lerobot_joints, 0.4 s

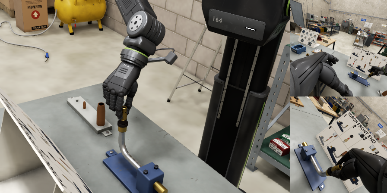R joints 97 16 -110 76 -114 54 -114, 646 -23 158, -1 0 -100, 99 11 -1, 5, tips 14 27 106, 14 51 105, 6 38 58, -8 34 53, -18 34 48. L joints 59 117 -40 134 110 -39 72, 399 313 401, 32 -71 -63, -89 -45 6, 81, tips 13 10 103, 18 -89 104, 3 -89 105, -11 -90 102, -24 -88 86. Torso joints 825. Base. Camera 1141 381 570, -71 -50 -49, -61 79 9
{"right_j1.pos": 96.8, "right_j2.pos": 15.8, "right_j3.pos": -110.2, "right_j4.pos": 75.5, "right_j5.pos": -113.5, "right_j6.pos": 54.3, "right_j7.pos": -113.7, "right_grip.pos": 6, "right_thumb_x.pos": 13.9, "right_thumb_y.pos": 26.7, "right_thumb_z.pos": 105.5, "right_index_x.pos": 14.2, "right_index_y.pos": 50.6, "right_index_z.pos": 105.4, "right_middle_x.pos": 5.7, "right_middle_y.pos": 38.1, "right_middle_z.pos": 57.8, "right_ring_x.pos": -8.3, "right_ring_y.pos": 33.7, "right_ring_z.pos": 53.3, "right_little_x.pos": -18.3, "right_little_y.pos": 33.5, "right_little_z.pos": 48.1, "left_j1.pos": 59.1, "left_j2.pos": 117.1, "left_j3.pos": -39.7, "left_j4.pos": 133.6, "left_j5.pos": 110.3, "left_j6.pos": -38.7, "left_j7.pos": 72.2, "left_grip.pos": 100, "left_thumb_x.pos": 12.6, "left_thumb_y.pos": 10.3, "left_thumb_z.pos": 103.3, "left_index_x.pos": 17.8, "left_index_y.pos": -89.0, "left_index_z.pos": 104.3, "left_middle_x.pos": 3.3, "left_middle_y.pos": -89.5, "left_middle_z.pos": 105.3, "left_ring_x.pos": -10.6, "left_ring_y.pos": -90.1, "left_ring_z.pos": 102.1, "left_little_x.pos": -23.7, "left_little_y.pos": -87.9, "left_little_z.pos": 85.8, "t1.pos": 824.6, "forward.pos": 0.0, "left.pos": 0.0, "turn_left.pos": 0.0}

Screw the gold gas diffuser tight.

{"right_j1.pos": 96.8, "right_j2.pos": 15.7, "right_j3.pos": -110.1, "right_j4.pos": 75.5, "right_j5.pos": -113.4, "right_j6.pos": 54.3, "right_j7.pos": -113.8, "right_grip.pos": 15, "right_thumb_x.pos": 13.2, "right_thumb_y.pos": 22.2, "right_thumb_z.pos": 105.1, "right_index_x.pos": 13.5, "right_index_y.pos": 55.9, "right_index_z.pos": 105.4, "right_middle_x.pos": 5.7, "right_middle_y.pos": 38.1, "right_middle_z.pos": 57.4, "right_ring_x.pos": -8.3, "right_ring_y.pos": 33.7, "right_ring_z.pos": 52.5, "right_little_x.pos": -18.0, "right_little_y.pos": 33.5, "right_little_z.pos": 47.7, "left_j1.pos": 59.0, "left_j2.pos": 117.1, "left_j3.pos": -39.7, "left_j4.pos": 133.6, "left_j5.pos": 110.3, "left_j6.pos": -38.7, "left_j7.pos": 72.3, "left_grip.pos": 100, "left_thumb_x.pos": 12.6, "left_thumb_y.pos": 10.3, "left_thumb_z.pos": 103.3, "left_index_x.pos": 17.8, "left_index_y.pos": -89.0, "left_index_z.pos": 104.3, "left_middle_x.pos": 3.3, "left_middle_y.pos": -89.5, "left_middle_z.pos": 105.3, "left_ring_x.pos": -10.6, "left_ring_y.pos": -90.1, "left_ring_z.pos": 102.1, "left_little_x.pos": -23.7, "left_little_y.pos": -87.9, "left_little_z.pos": 85.8, "t1.pos": 824.6, "forward.pos": -0.1, "left.pos": -0.1, "turn_left.pos": 0.0}
